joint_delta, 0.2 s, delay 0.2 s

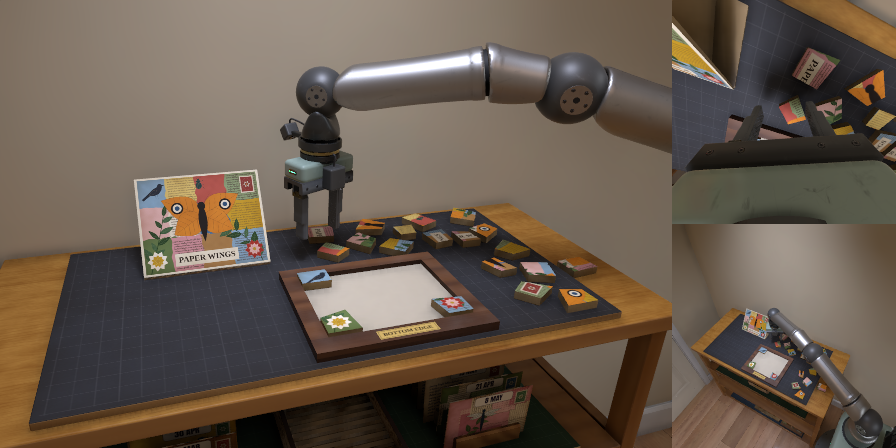R joints 21 66 -11 33 10 80 37, 704 -298 66, 2 -1 -100, -90 -44 -1, 61. Torso joints 471. Base. Camera 942 545 449, -28 -87 -40, -95 30 1

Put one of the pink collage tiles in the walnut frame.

R542527458460542510789500
